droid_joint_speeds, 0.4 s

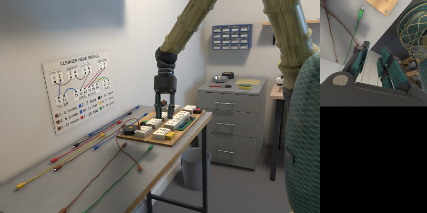R joints 159 -14 -25 126 54 -63 40, 571 -242 159, 6 43 -90, -99 12 0, 30. Torso joints 476. Camera 500 701 499, 9 -95 -31, -100 -7 -6

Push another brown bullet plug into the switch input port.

[-0.06, 0.12, 0.06, -0.05, 0.02, -0.04, -0.08, 0.73, 0.000]
